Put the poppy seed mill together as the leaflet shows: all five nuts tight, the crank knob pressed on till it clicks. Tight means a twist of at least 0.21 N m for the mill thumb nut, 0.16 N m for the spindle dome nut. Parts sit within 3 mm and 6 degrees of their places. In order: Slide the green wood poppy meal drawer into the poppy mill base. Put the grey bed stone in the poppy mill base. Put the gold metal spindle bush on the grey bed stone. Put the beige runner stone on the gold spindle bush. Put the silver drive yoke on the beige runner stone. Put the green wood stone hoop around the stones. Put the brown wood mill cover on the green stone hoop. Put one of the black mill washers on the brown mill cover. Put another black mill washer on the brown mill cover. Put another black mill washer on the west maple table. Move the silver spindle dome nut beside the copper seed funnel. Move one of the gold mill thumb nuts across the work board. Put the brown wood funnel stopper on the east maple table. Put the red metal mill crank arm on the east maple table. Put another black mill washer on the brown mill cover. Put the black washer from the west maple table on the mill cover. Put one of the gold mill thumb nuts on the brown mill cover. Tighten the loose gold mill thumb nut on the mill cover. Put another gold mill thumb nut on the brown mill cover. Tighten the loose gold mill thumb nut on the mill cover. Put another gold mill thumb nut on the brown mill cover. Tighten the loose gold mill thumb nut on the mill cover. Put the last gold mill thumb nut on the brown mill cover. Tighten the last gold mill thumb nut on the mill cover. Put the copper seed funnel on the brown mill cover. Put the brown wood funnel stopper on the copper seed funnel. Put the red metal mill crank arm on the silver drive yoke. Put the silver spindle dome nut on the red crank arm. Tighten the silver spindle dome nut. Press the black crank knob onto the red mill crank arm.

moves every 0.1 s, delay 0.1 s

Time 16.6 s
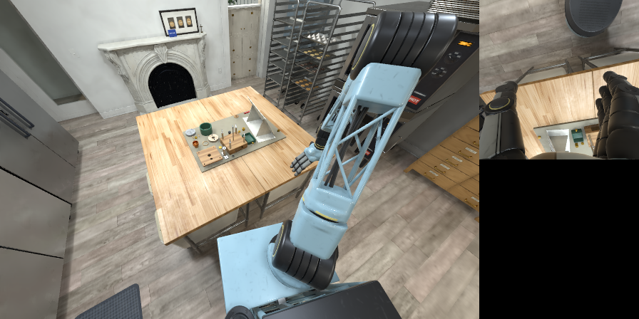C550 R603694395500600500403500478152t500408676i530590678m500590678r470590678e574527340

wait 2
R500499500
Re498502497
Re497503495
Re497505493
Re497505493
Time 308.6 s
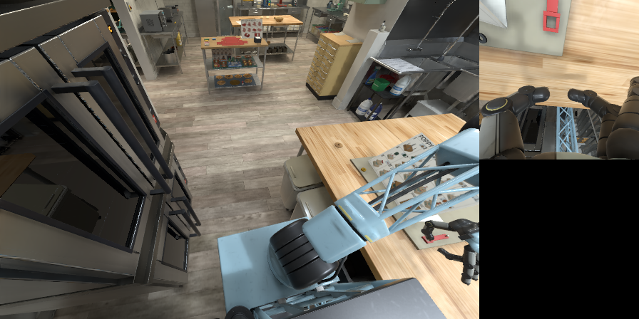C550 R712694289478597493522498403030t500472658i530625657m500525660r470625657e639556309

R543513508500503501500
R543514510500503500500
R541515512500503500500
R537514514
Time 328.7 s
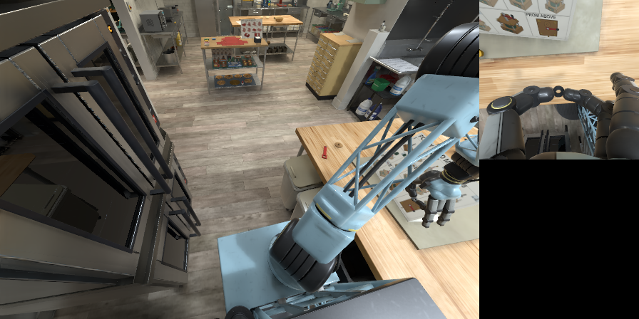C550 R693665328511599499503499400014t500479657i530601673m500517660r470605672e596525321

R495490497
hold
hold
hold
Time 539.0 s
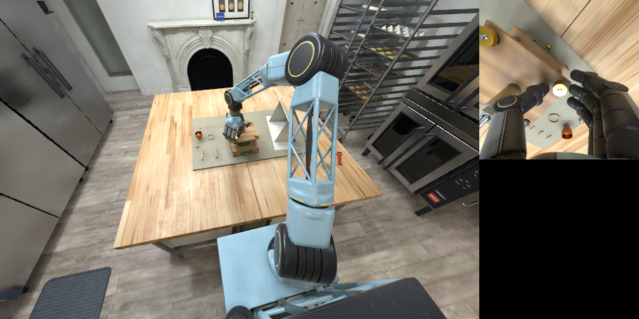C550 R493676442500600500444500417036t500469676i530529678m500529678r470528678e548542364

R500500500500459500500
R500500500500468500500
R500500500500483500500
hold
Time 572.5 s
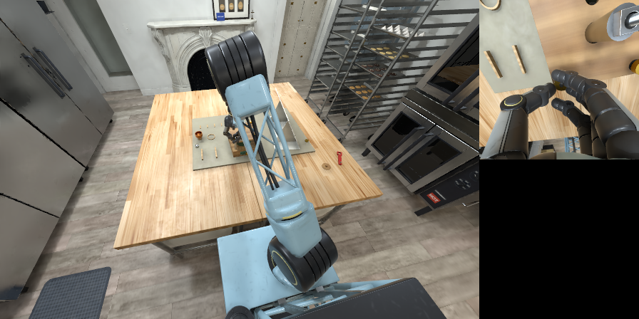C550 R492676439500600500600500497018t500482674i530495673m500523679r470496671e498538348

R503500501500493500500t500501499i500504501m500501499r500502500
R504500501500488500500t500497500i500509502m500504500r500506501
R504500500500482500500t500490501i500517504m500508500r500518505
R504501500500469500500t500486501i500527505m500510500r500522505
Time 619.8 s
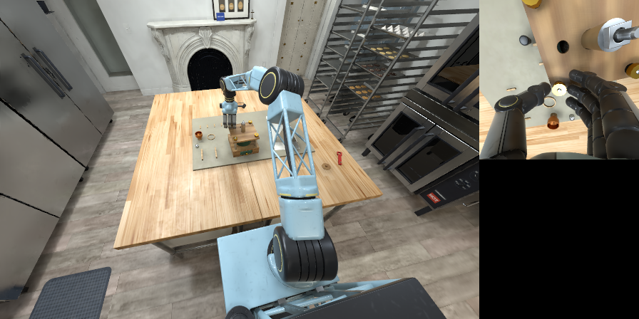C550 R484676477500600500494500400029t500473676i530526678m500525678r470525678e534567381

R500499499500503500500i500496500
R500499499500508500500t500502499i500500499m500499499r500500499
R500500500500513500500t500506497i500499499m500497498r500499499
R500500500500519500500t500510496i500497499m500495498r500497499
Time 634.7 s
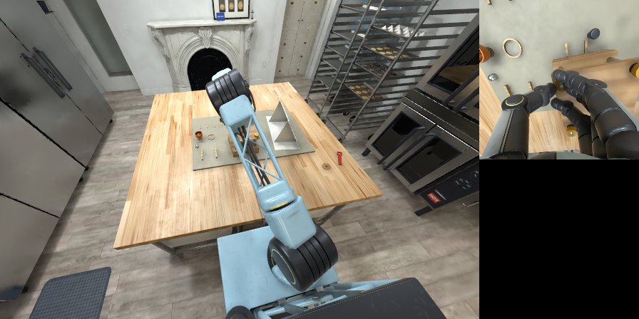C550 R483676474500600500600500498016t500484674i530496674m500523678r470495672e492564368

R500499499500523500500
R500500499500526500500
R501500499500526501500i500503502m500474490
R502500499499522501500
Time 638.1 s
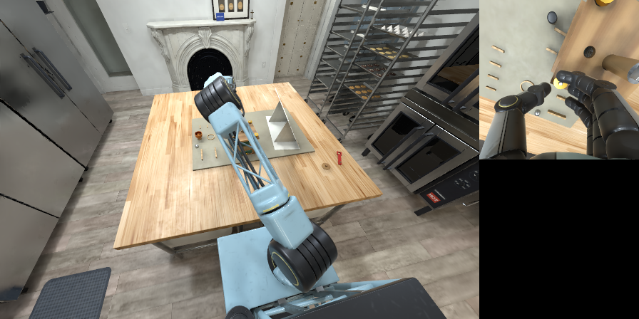C550 R481674476500600501559501419034t500470676i530506670m500528678r470525678e483569366

R503507495499470500500i500540508
R505507496498460500500i500538508m500499500
R506506498499455500500i500518504e513494505
R505499499500454501500i500489501e514491503
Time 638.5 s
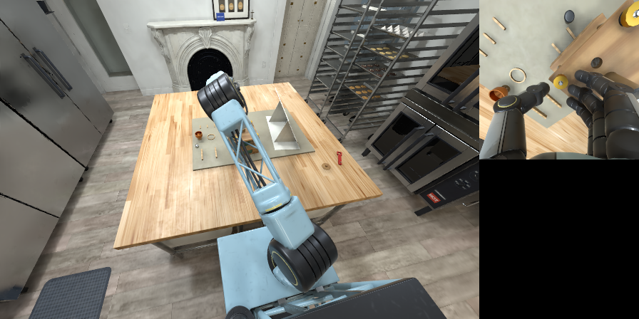C550 R482676474501600500587499450034t500470676i530542678m500527678r470527678e486567367

R504499498500455501500i500481500
R504500499500455500500i500484499
R505499501500455500500
R504499501500455500500
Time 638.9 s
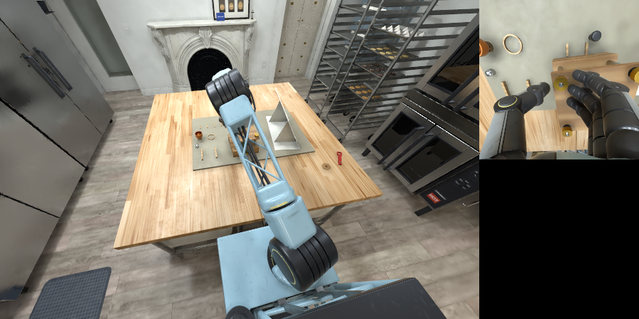C550 R484676474500600500599500515033t500471676i530530679m500527678r470527678e492563368

R504500502500455500500
R503500502500454500500
R503499502500456500500
R503499502500462500500
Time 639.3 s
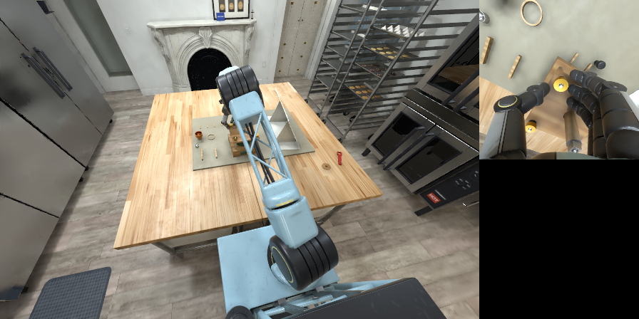C550 R485676475500600500567500574033t500471676i530528679m500527678r470527678e500561370

R502500502500471501500
R500500501499483501500
R500500500
hold
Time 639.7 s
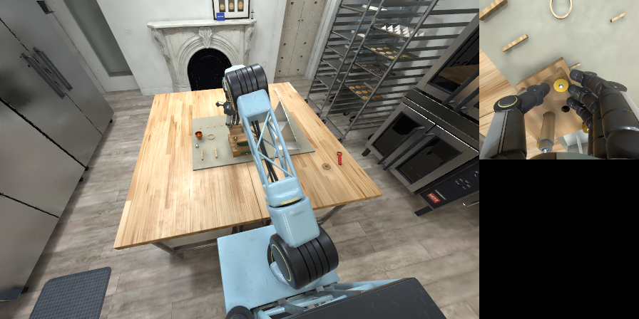C550 R486676475500600500530500596033t500471676i530528679m500527678r470527678e505561372

hold
hold
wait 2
R501500501t500504500i500495500m500496500r500497500
R502499502t500505500i500494500m500494500r500495500
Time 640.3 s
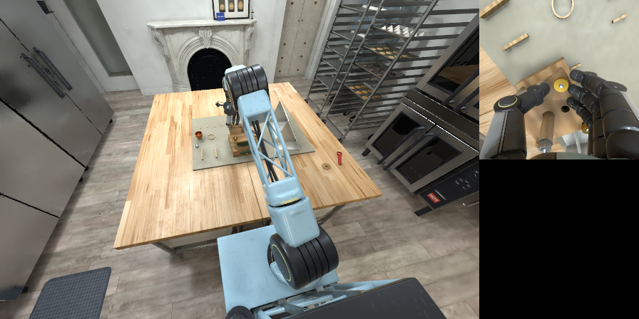C550 R486676475500600499529501596033t500471676i530527678m500527678r470527678e505561372

R501500502501501500500t500505500i500494500
R500500500t500505500i500494500m500494500r500495500
R500499499500501500500t500505500i500494500m500494500r500495500
Rt500505500i500494500m500499500r500495500
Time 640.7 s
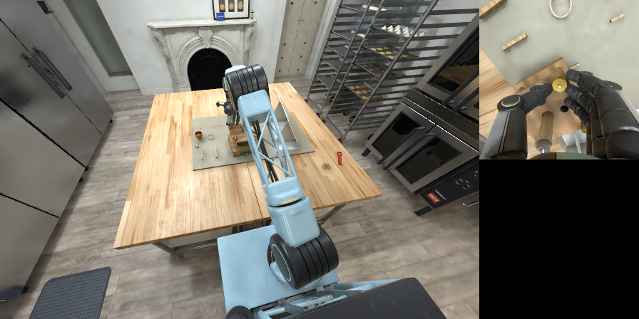C550 R486676476500600500530500595021t500477676i530520679m500521679r470521678e505561372

Rt500505500i500494499r500495500
R500500500500501500500t500500499i500494500r500495500
Rt500499500i500494500r500495500
R500500500500501500500i500495500r500495500
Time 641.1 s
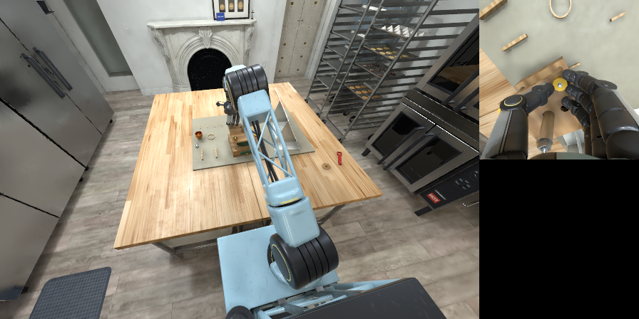C550 R487676476500600500531500595020t500479676i530513678m500521679r470515678e505561372

R500500500500502500500i500494499r500495500
R499500500500504500500r500495500
R499500499500509500500r500495500
R500500498500514500500t500511496i500495498m500493498r500496498
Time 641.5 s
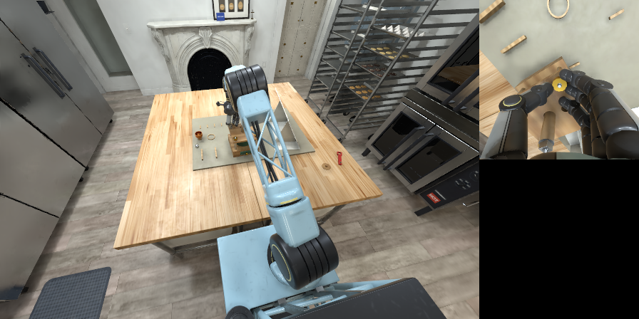C550 R486676476500600500536500593020t500477676i530508678m500521679r470510678e504561372

R500500498500516500500t500521492i500491496m500488496r500493496
R500500499500516499500t500529486i500486493m500483493r500489493
R500499499500513500500t500525488i500488494r500492496
R500499500500510500500t500525488i500487495m500481493r500494498
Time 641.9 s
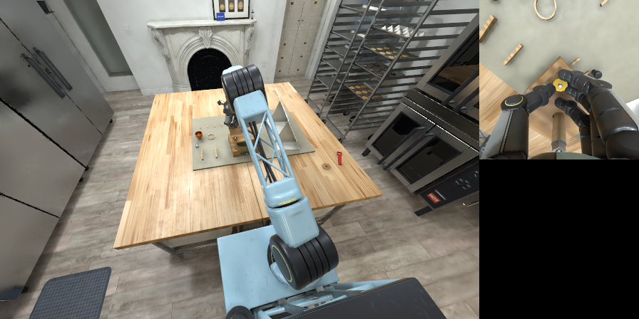C550 R486676475500600500556500583016t500482675i530506677m500521678r470500673e502561371

R500499501500506500500t500525487i500487494m500479492
hold
hold
hold
hold
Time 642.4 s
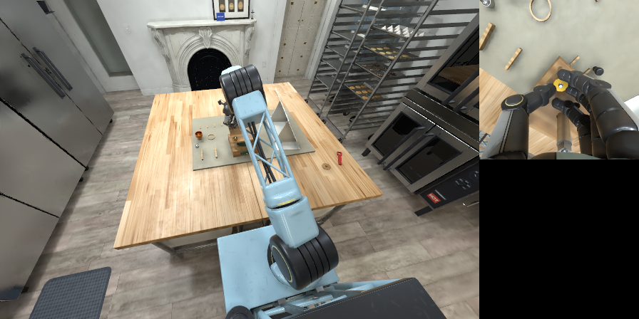C550 R486676475500600500561500579015t500483675i530505677m500521678r470496672e501561371

hold
R500499501500507500500
R500499501500513500500
R499499501500518500500
R499499501500522500500
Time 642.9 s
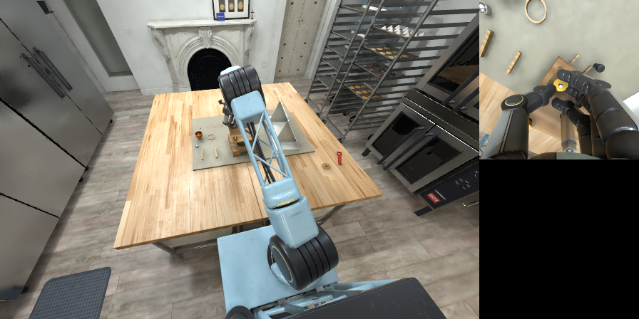C550 R486676475500600500570500572015t500483675i530504677m500521678r470496672e500561370

R499499501500524500500
R499499501500524500500t500524488i500490495m500478491
R500499501500521500500
R501499502500516501500i500501501m500477491
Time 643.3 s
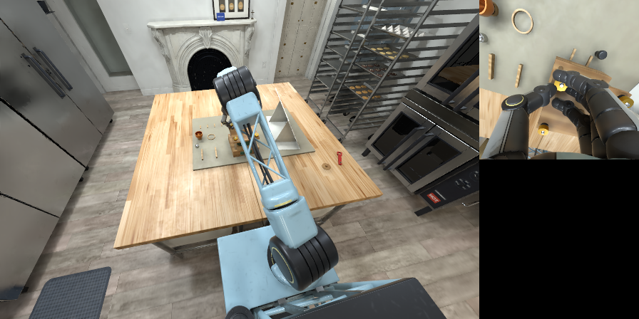C550 R485676474501600500589500546014t500484674i530497673m500521678r470496672e497562369

R502499503500509500500
R502499503500504500500i500505503m500476490
hold
hold
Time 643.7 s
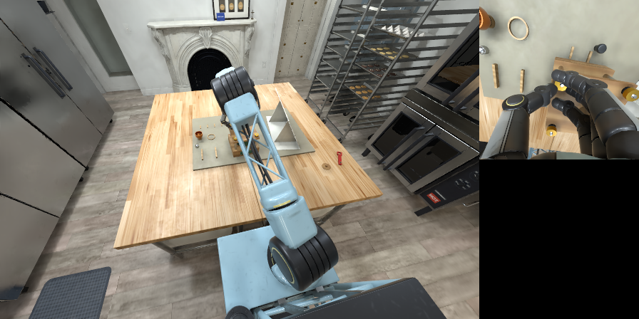C550 R485676474500600500593500536013t500485674i530495672m500522678r470496672e495562369

hold
Ri500507504m500475490
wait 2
Rt500512495i500504502m500487496
R503499503500500500500t500501500i500501500m500499500
R503499503500499500500t500499500m500501500r500501500
Ri500502500
R503500503500497500500t500500499i500503501m500501500r500502500
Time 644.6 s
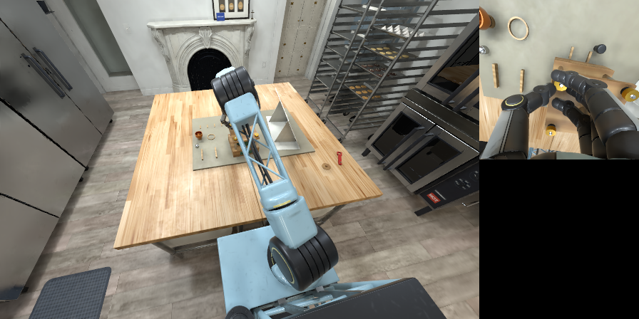C550 R485676474500600500593500537018t500482675i530494672m500523679r470497672e496562369

R503500502500493500500i500504501r500502500
R503500501500488500500t500498499i500509502m500505500r500506501
R503500501500482500500t500492500i500517504m500507500r500517504
R504500502500474500500t500487500i500529505m500509499r500525505
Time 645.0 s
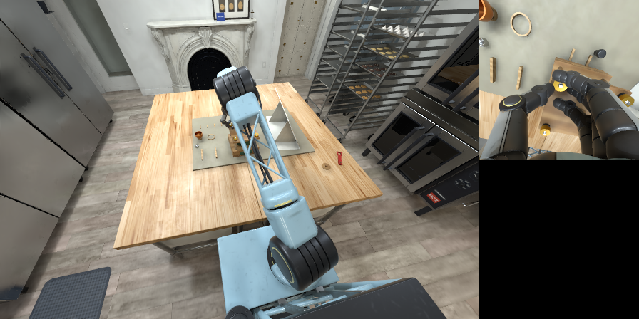C550 R485676475500600500587500549024t500479675i530498671m500526679r470501673e497562369

R505500502500467500500t500487500i500530506m500505499r500521504
R505500502500463500500t500494500i500533504m500502499r500514502e511499504
R502499502500463500500t500500501i500512502m500499500
R500500501500469500500t500503501i500500501m500498500
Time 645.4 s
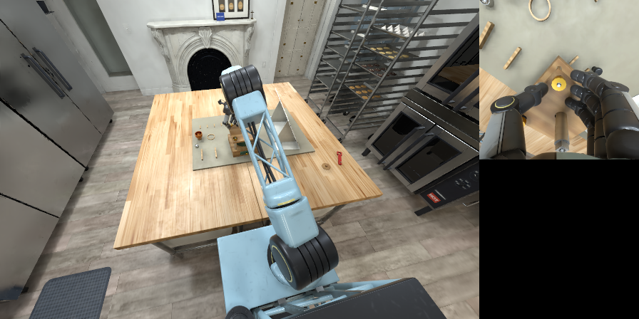C550 R486676475500600500555500584041t500467675i530533678m500532678r470525677e501562371

R502500502500478500500i500493500m500497500
R502500501500488500500t500502500i500494500m500497500
Rm500497500
hold
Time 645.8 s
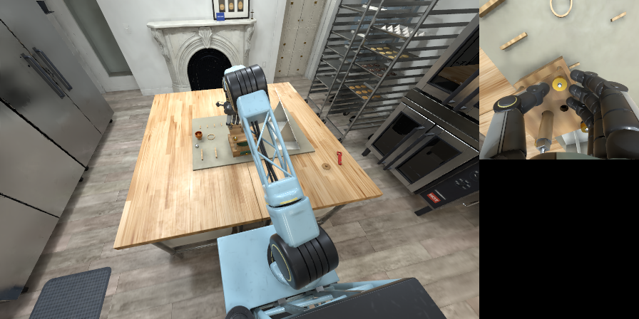C550 R487676476500600500529500596035t500470676i530528678m500529678r470526678e504561372

R500499500
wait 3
Rt500504500i500496500m500497500r500498500
Rt500505500i500495500m500495500r500496500
R500500500500501500500t500505500i500495500
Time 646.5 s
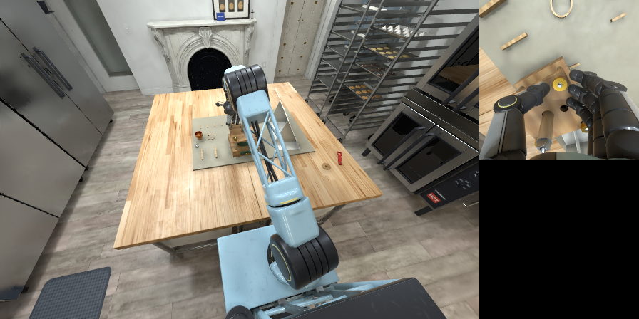C550 R487676476500600500529500596033t500471676i530526678m500527678r470526678e504561372

Rt500505500i500495500m500495500r500496500
Rt500505500i500495500m500495500r500496500
Rt500505500i500495500m500495500r500496500
R500500500500501501500t500505500i500495500m500501500r500496500
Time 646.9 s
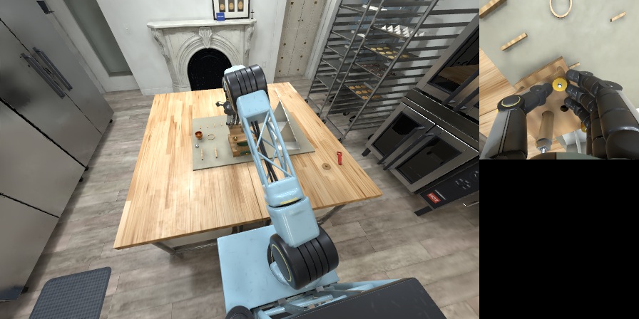C550 R487676476500600500530500595021t500477676i530520678m500521678r470521678e504561372

Rt500499500i500495500m500501500r500496501
R500500500500501500500t500499500i500495500r500496501
Ri500495500r500495500
R500500500500502500500i500495500r500494500
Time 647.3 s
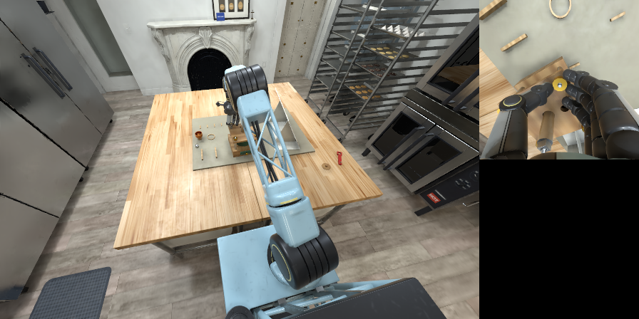C550 R486676476500600500531500595022t500477676i530514678m500522678r470517678e504561372

R500500500500504500500i500495500r500494500
R500500499500509500500i500495500r500494500
R499500498500514500500t500505498i500498499m500497499r500498499
R499499498500516500500t500514495i500495497m500493498r500495497
